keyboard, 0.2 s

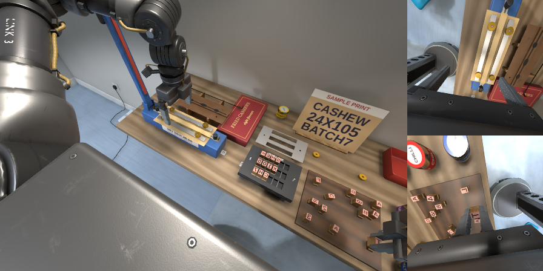R 467 531 42, 0 100 0, -52 0 -85, 19. L -88 412 422, 0 100 0, 53 0 85, 110. Base. Camera 621, 0 80 60, 100 0 0

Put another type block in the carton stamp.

R> a30 r13 w25 x19
